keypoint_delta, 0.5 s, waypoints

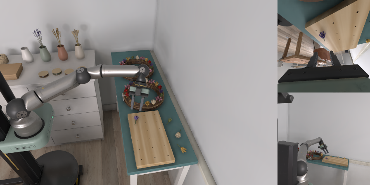R 5 801 753, -16 71 -69, 97 0 -22, 40. Base. Camera 928, 2 67 74, 100 -2 0

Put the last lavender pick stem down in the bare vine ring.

R489580502520500489523500504 B500500500
